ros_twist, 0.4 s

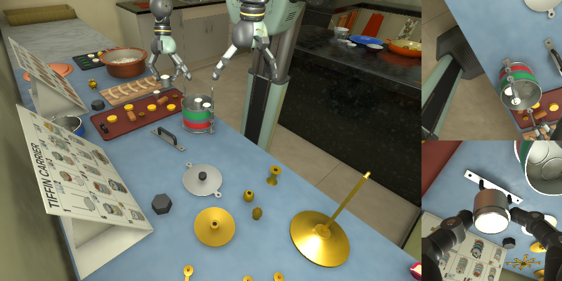R 514 -80 1081, 19 18 -97, -68 73 0, 36, tips 0 -28 145, 23 92 138, 0 25 146, -23 97 135. L 448 243 1182, -1 0 -100, 83 -56 0, 126, tips 0 86 139, 23 -84 140, 0 -84 140, -23 -84 140. Base. Camera 937 600 1456, -53 -53 -67, -72 69 2

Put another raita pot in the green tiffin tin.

right_twist: {linear: {x: -0.128, y: 0.185, z: -0.013}, angular: {x: 0.02, y: 0.00, z: 0.06}}
right_gripper: {position: 0.021}
right_thumb: {thumb_x: 0.000, thumb_y: 0.000, thumb_z: 0.000}
right_index: {index_x: 0.000, index_y: 0.000, index_z: 0.000}
right_middle: {middle_x: 0.000, middle_y: 0.000, middle_z: 0.000}
right_ring: {ring_x: 0.000, ring_y: 0.000, ring_z: 0.000}
left_twist: {linear: {x: 0.000, y: 0.001, z: 0.000}, angular: {x: 0.00, y: 0.00, z: 0.00}}
left_gripper: {position: 0.126}
left_thumb: {thumb_x: 0.000, thumb_y: 0.000, thumb_z: 0.000}
left_index: {index_x: 0.000, index_y: 0.000, index_z: 0.000}
left_middle: {middle_x: 0.000, middle_y: 0.000, middle_z: 0.000}
left_ring: {ring_x: 0.000, ring_y: 0.000, ring_z: 0.000}
cmd_vel: {linear: {x: 0.000, y: 0.000}, angular: {z: 0.000}}
